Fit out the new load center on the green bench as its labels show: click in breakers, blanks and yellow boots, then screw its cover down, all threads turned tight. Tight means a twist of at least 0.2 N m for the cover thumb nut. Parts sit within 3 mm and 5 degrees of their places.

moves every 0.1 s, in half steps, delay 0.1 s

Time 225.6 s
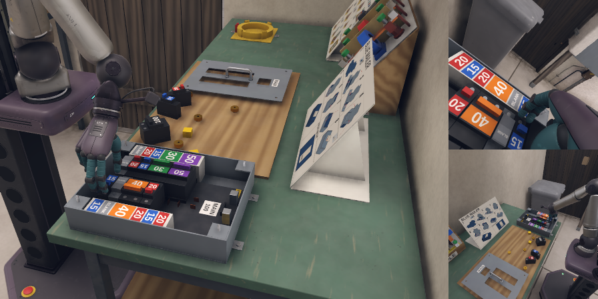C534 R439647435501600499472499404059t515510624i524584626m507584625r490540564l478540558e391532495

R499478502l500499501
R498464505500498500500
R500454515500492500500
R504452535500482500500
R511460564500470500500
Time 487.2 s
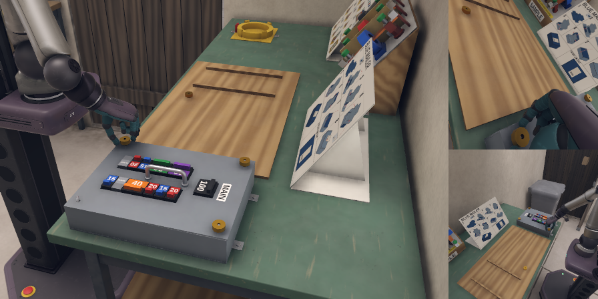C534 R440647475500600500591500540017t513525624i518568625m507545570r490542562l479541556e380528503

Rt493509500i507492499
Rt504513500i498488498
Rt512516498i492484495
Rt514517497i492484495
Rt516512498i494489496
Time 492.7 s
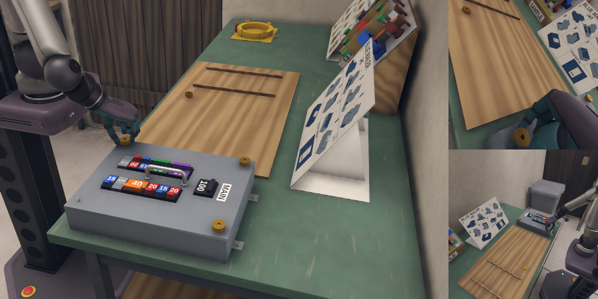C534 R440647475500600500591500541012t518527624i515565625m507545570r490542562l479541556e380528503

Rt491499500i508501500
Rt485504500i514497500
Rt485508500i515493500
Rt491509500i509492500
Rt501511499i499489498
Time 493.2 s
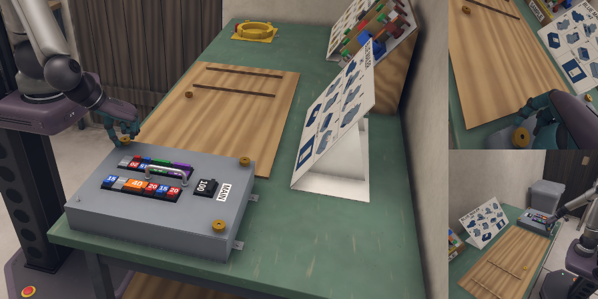C534 R440647475500600500591500540012t503528624i528565625m507545570r490542562l479541556e380528503

Rt510515498i492484496
Rt514518497i491483494
Rt515512498i494489496
Rt515513497
Rt515514497i494489495
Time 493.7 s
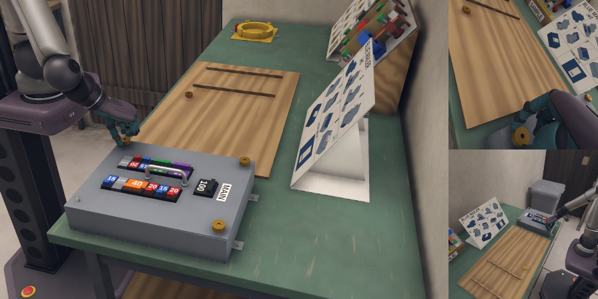C534 R440647475500600500591500540003t503532625i528556625m507545570r490542562l479541556e380528503

Rt514515495i493489494
Rt514516494
Rt513518493i494487493
Ri495486494
Rt508520493
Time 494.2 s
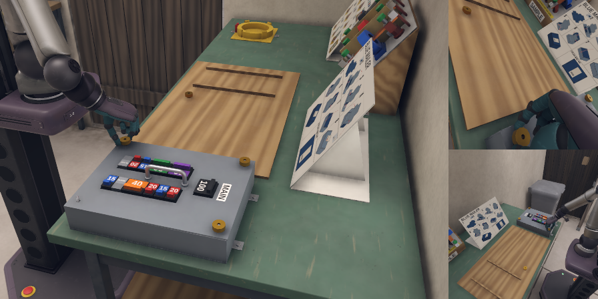C534 R440647475500600500591500541009t513529625i522560625m507545570r490542562l479541556e380528503

Rt506520493
Rt499498499i498504500
Rt498495500i499507501
Rt496495500
Rt492497500i505503500
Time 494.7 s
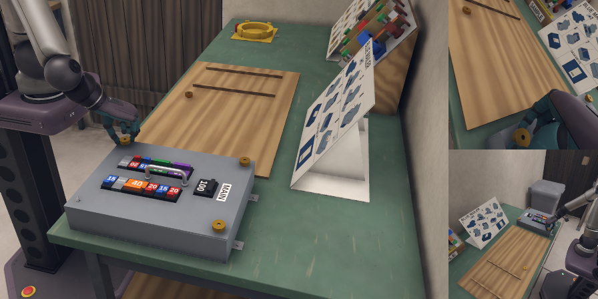C534 R440647475500600500591500541013t519527624i515565625m507545570r490542562l479541556e380528503

Rt487501500i512499500
Rt484506500i515494500
Rt488508500i512492500
Rt497510500i503490499
Rt507514498i494486496
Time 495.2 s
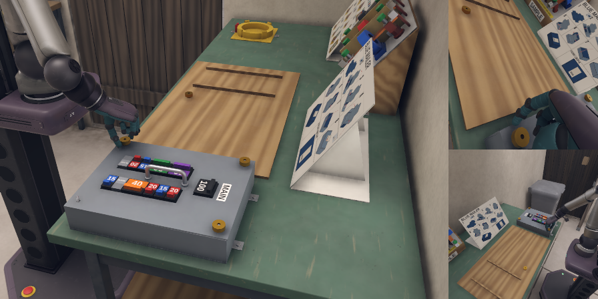C534 R440647475500600500591500540010t501529624i531563626m507545570r490542562l479541556e380528503

Rt513517497i491483494
Rt515512498i493489495
Rt516512498
Ri493489495
Rt515514496
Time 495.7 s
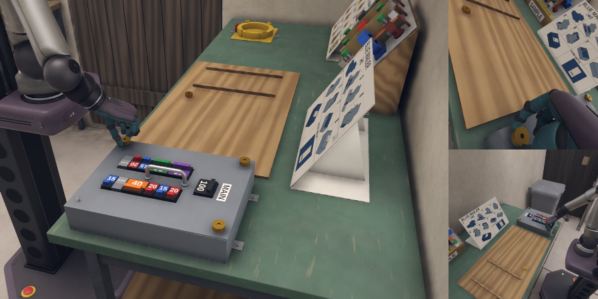C534 R440647475500600500591500540004t504532625i527557625m507545570r490542562l479541556e380528503

Rt514516495i494487494
Rt514517494i494487494
Rt513519493
Rt512520493i496484494
hold
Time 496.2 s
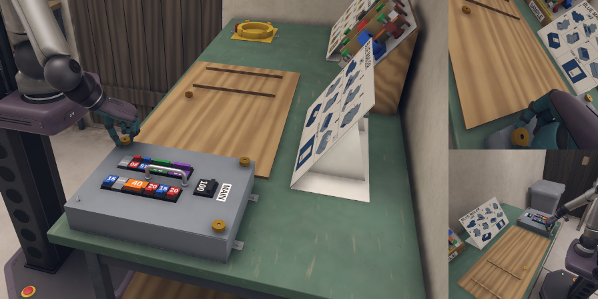C534 R440647475500600500591500541010t512529625i519562625m507545570r490542562l479541556e380528503

Rt503500499i497502500
Rt501497499i499505500
Rt501496499i500505500
Rt497497500i503504500
Rt490500500i509500500
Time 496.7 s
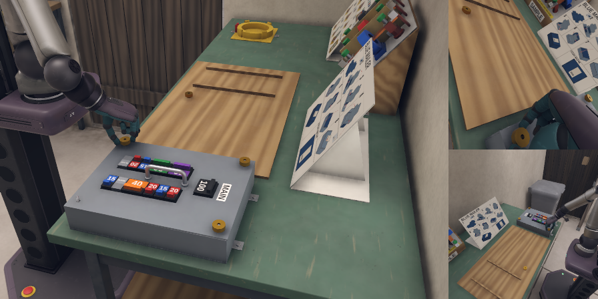C534 R440647475500600500591500541015t517526624i515567625m507545570r490542562l479541556e380528503

Rt485504500i514496500
Rt485508500i514493500
Rt493509500i507492499
Rt504513499i498488497
Rt512516498i492484495
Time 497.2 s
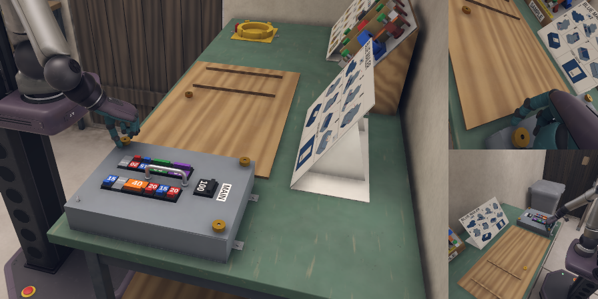C534 R440647475500600500591500540007t500531624i532562625m507545570r490542562l479541556e380528503

Rt513517497i491484495
R499500502t515512498i493489496
Rt515512497
Ri494489494
Rt515515495
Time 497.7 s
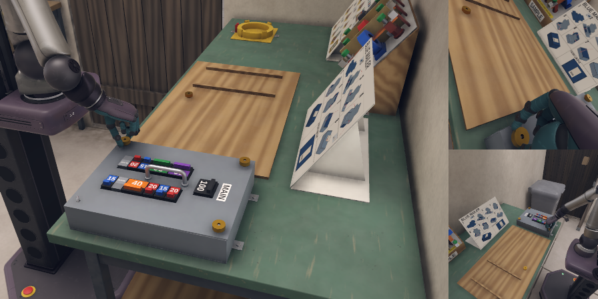C534 R440647475500600500591500540004t504532625i527558625m507545570r490542562l479541556e380528503

Rt515516495i494487494
Rt515518494i495486494
Rt513519493i495485494
Rt512520493
hold
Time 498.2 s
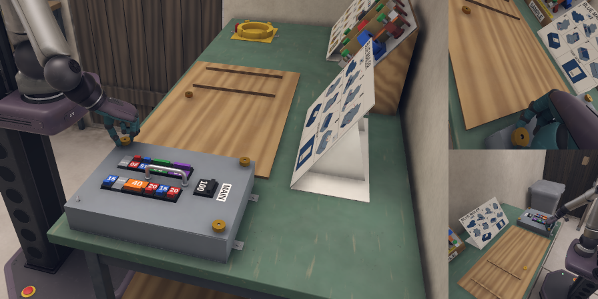C534 R440647475500600500591500541010t511529625i519563625m507545570r490542562l479541556e380528503

Rt504498499i498503500
Rt501496499i498505500
Rt498496499i500505500
Rt492498500i506502500
Rt486502500i513498500
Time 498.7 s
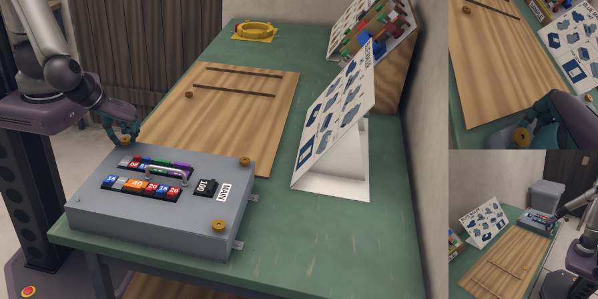C534 R440647475500600500591500541016t517526624i515568625m507545570r490542562l479541556e380528503

Rt484507500i515494500
Rt489509500i510492500
Rt499511500i501490499
Rt509515498i494485496
Rt514517497i491483494
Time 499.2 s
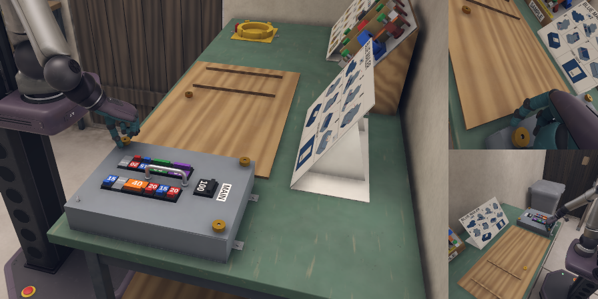C534 R440647475500600500591500540005t499532624i531560625m507545570r490542562l479541556e380528503

Rt516512498i494489496
Ri494489496
Rt515513497i494489495
Rt514515495i493488494
Rt514516494
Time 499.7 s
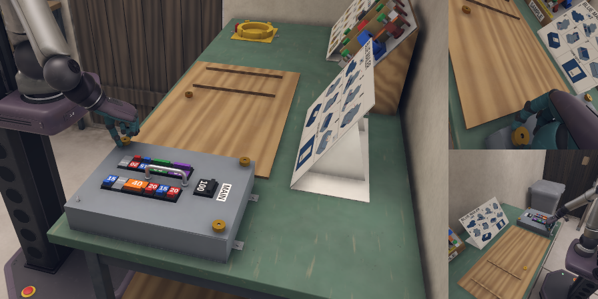C534 R440647475500600500591500540005t506531625i527558625m507545570r490542562l479541556e380528503

Ri495487494
Rt511519493i496486494
Ri496485494
Rt508520493
Rt501499499i497503500
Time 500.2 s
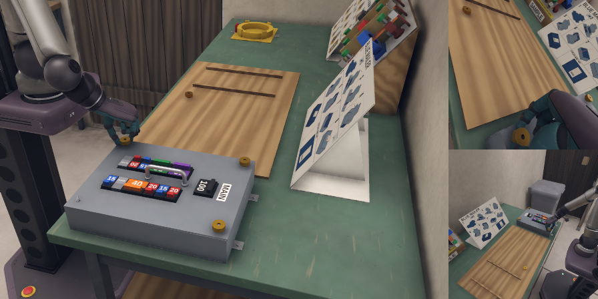C534 R440647475500600500591500541009t517529624i518562625m507545570r490542562l479541556e380528503

Rt498495499i498506500
Ri499506500
Rt493497500i503504500
Rt488501500i511500500
Rt484505500i515495500
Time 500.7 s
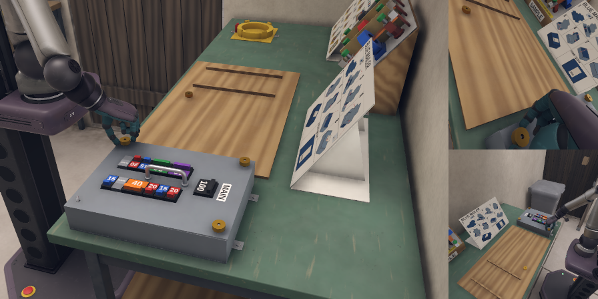C534 R440647475500600500591500540017t516525623i516568625m507545570r490542562l479541556e380528503

Rt486508500i513492500
Rt495509500i505491499
Rt505513499i496487497
Rt513517498i491484495
Rt516512499
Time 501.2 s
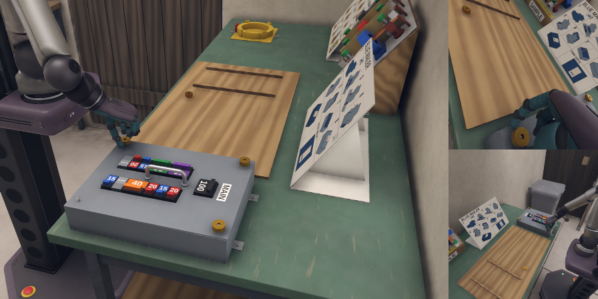C534 R440647475500600500591500540003t500533624i530557624m507545570r490542562l479541556e380528503

Ri494489496
Rt515512497
Rt515514496i494488495
Rt514515495i493488494
Rt514517494
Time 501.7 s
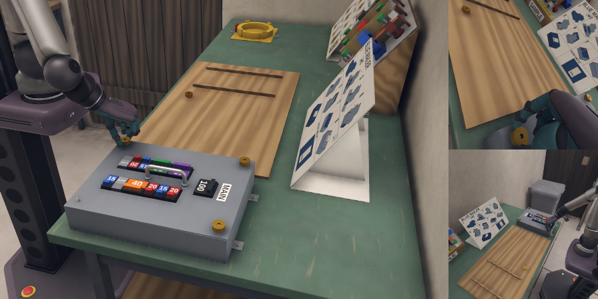C534 R440647475500600500591500540006t505531625i526558625m507545570r490542562l479541556e380528503

Rt514518493i495486493
Rt512519493i496484494
hold
Rt503500499i497502500
Rt501498499i499504500
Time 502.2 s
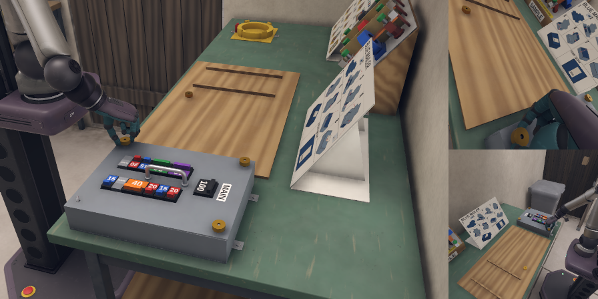C534 R440647475500600500591500541010t516529624i515563625m507545570r490542562l479541556e380528503

Rt501496500i499505500
Rt498497500i502504500
Rt492499500i508501500
Rt486503500i514497500
Rt484507500i514493500
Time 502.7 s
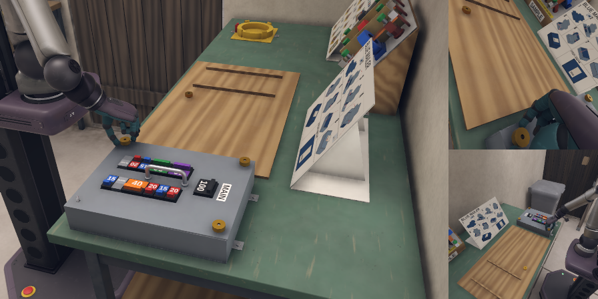C534 R440647475500600500591500541017t514525624i518568625m507545570r490542562l479541556e380528503

Rt491509500i509492500
Rt501512499i499489498
Rt511516498i493485496
Rt514517497i491483494
Rt515512498i494489496
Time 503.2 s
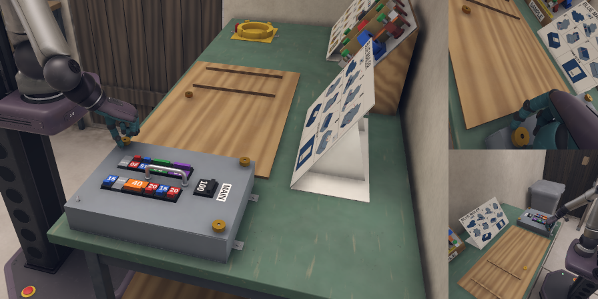C534 R440647475500600500591500540002t501534624i529557624m507545570r490542562l479541556e380528503

Ri494489495
Rt515513497i493489495
Rt515514496i493488494
Rt515515495i493487494
Rt515517494
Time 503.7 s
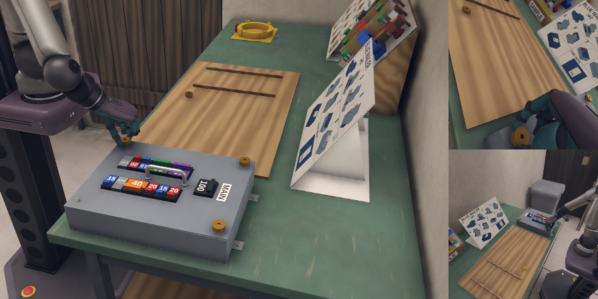C534 R440647475500600500591500541006t505531625i525560625m507545570r490542562l479541556e380528503

Rt514518493i496485494
Rt512520493i497484494
Rt511520493
Rt504499500i497503500
Rt502496499i498505500
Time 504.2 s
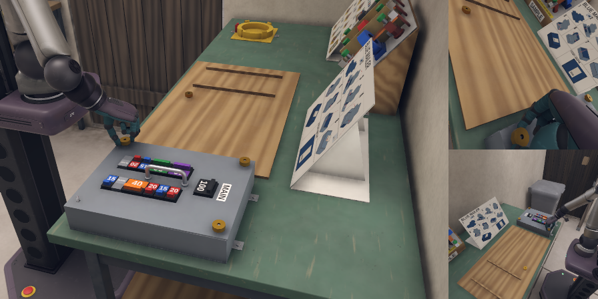C534 R440647475500600500591500541011t515529625i516563625m507545570r490542562l479541556e380528503

Rt500496499i500505499
Rt494498500i505502500
Rt488502500i512499500
Rt484506500i515494500
Rt488508500i511492500
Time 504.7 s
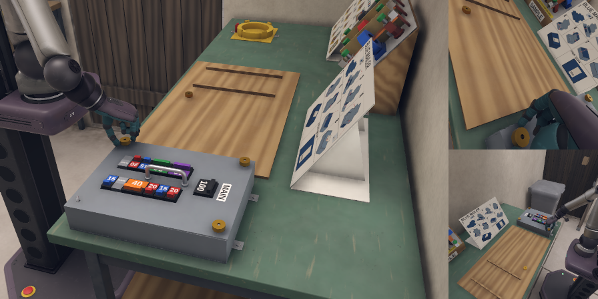C534 R440647475500600500591500540016t511525624i521568625m507545570r490542562l479541556e380528503

Rt497510500i503490499
Rt507514499i495486497
Rt513517497i491483494
Rt515512498i493488496
Rt515512498
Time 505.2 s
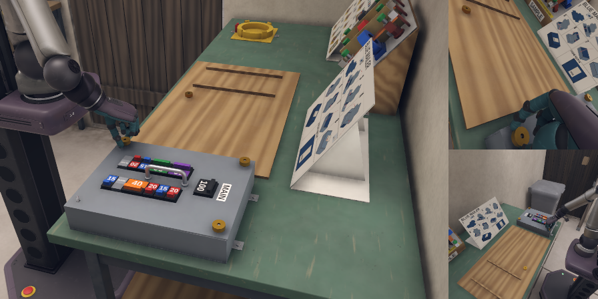C534 R440647475500600500591500540002t502534625i529556624m507545570r490542562l479541556e380528503

Rt515513497i494489495
Rt514514496i493488494
Rt514516494
Rt514517494i494487494
R500500500t513519493i495486494
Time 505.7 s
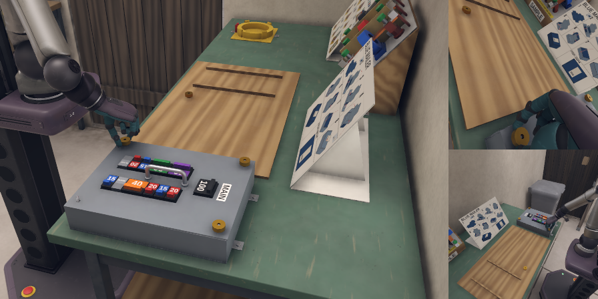C534 R440647475500600500591500541007t508530625i524559625m507545570r490542562l479541556e380528503

Ri495485494
hold
Rt501500499i497502500
Rt499496499i499505500
Rt498495499i499506500
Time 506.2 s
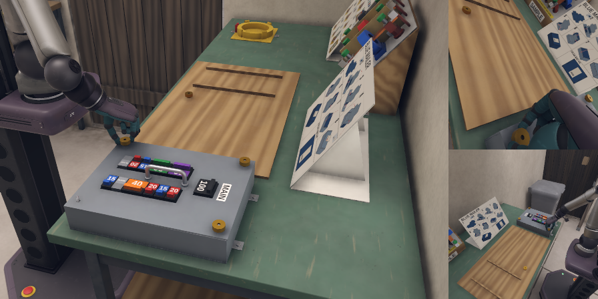C534 R440647475500600500591500541010t519529624i515563625m507545570r490542562l479541556e380528503

Rt495497500i503504500
Rt489500500i509501500
Rt484505500i514496500
Rt485508500i514493500
Rt493509500i507492499
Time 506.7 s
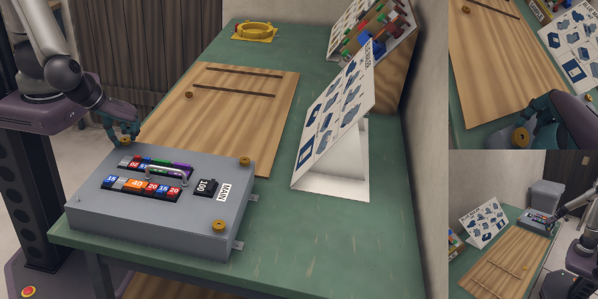C534 R440647475500600500591500540015t508526624i524567625m507545570r490542562l479541556e380528503

Rt504512499i498488497
Rt512516498i492484495
Rt513518497i491484495
Rt515512498i493489496
R499500502
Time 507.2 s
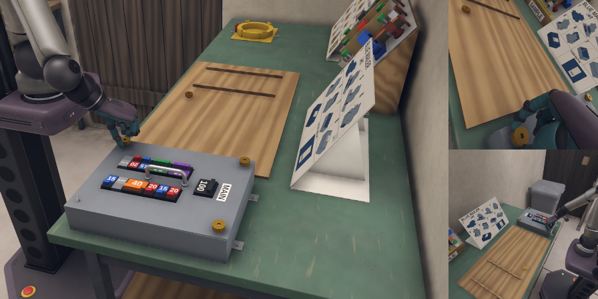C534 R440647475500600500591500540002t501534624i528556624m507545570r490542562l479541556e380528503

Rt516513496
Rt515515495i494488494
Rt515517494
Rt514518494i494486494
Rt512519493i495485494
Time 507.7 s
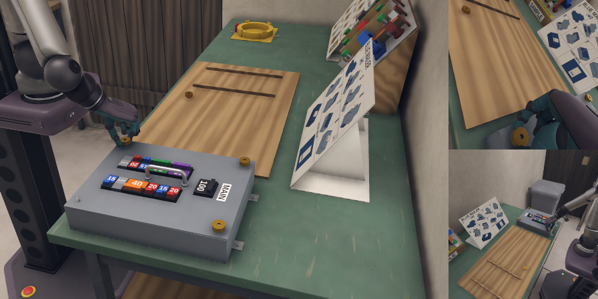C534 R440647475500600500591500541008t508529625i523560625m507545570r490542562l479541556e380528503

Rt511520493
hold
Rt502499499i499504500
Rt500496499i499506500
Rt499496499i501505500
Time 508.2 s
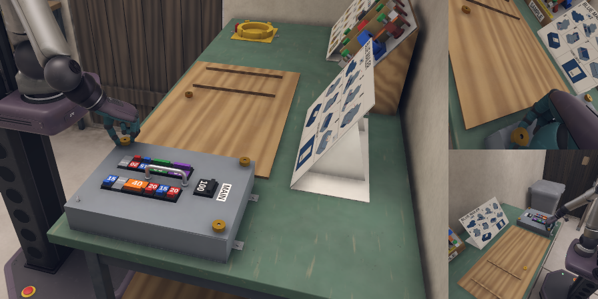C534 R440647475500600500591500541011t517528624i515563625m507545570r490542562l479541556e380528503

Rt493498500i507502500
Rt487502500i513498500
Rt484507500i515494500
Rt489509500i510492500
Rt499511500i501490499
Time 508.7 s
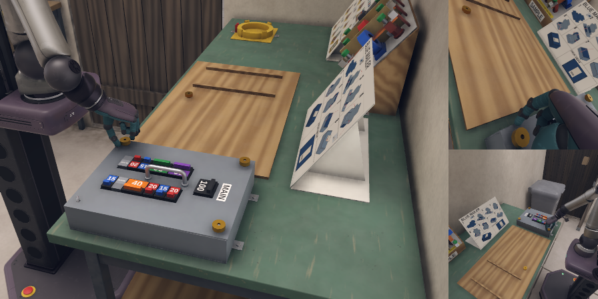C534 R440648475500600500591500541013t504527624i528566625m507545570r490542562l479541556e380528503

Rt509515498i493485496
Rt514517497i491483494
Rt515512499i493488496
Rt515511498
Rt515512497i493489495
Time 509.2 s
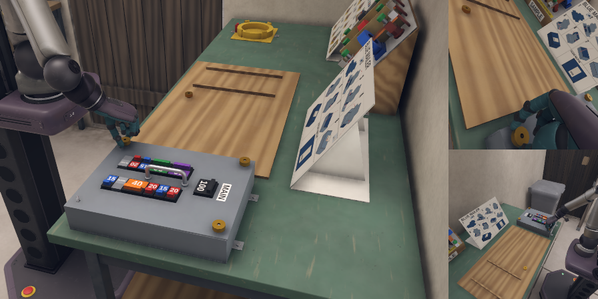C534 R440647475500600500591500540002t502534624i528557625m507545570r490542562l479541556e380528503

Rt515514496i493488494
Rt515515494
Rt515517494i495486494
Rt514518493i496485493
Rt512519493i496484493
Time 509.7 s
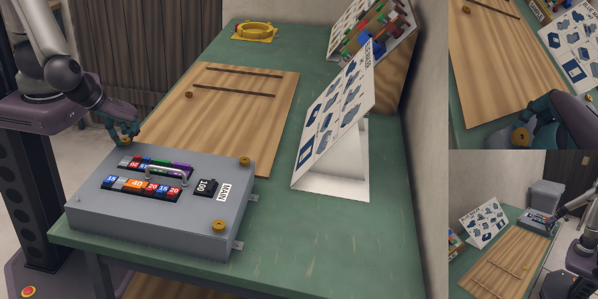C534 R440648475500600500591500541009t509530624i522561625m507545570r490542562l479541556e380528503

Rt511520493
Rt504500500i497502500
Rt502497499i499505500
Rt500496499
Rt495497500i504503500
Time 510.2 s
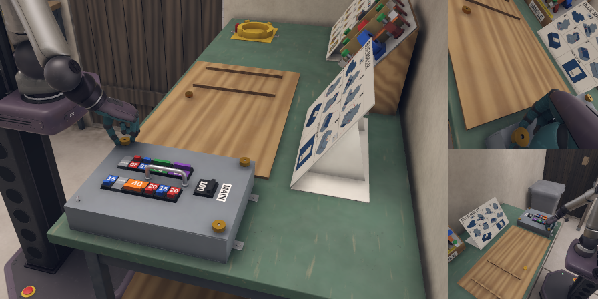C534 R440648475500600500591500541013t517527624i515566625m507545570r490542562l479541556e380528503

Rt489500500i511499500
Rt484505500i514495500
Rt486508500i513493500
Rt495510500i505491499
Rt506513499i497487497
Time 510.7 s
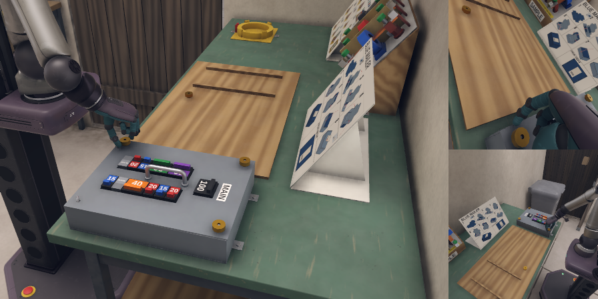C534 R440648475500600500591500540011t501529624i530564625m507545570r490542562l479541556e380528503

Rt513517498i491483495
Rt516512498
Rt515512498i494489496
Rt515513497i494489495
Rt514514496i493489494
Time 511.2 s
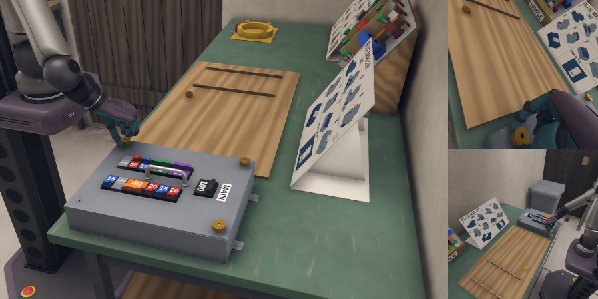C534 R440647475500600500591500540003t504532625i528556625m507545570r490542562l479541556e380528503

Rt514515495i493488494
Rt514517494i493487494
Rt512518493
Rt511520493i496485494
Ri498484494
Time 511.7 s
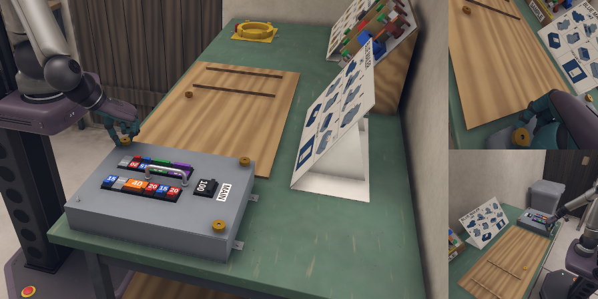C534 R440648475500600500591500541009t513529625i520561625m507545570r490542562l479541556e380528503

Rt501500499i496503500
Rt499497499i497505500
Rt499495499i498506500
Rt496497500i501504500
Rt491499500i508501500
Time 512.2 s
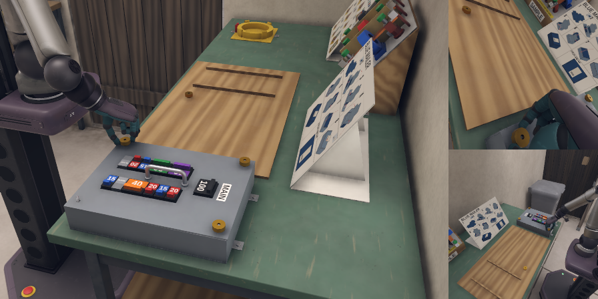C534 R440648475500600500591500541015t518526624i515566625m507545570r490542562l479541556e380528503

Rt485504500i513497500
Rt485508500i515493500
Rt491509500i509492500
Rt502512499i500489498
Rt510515498i492485495
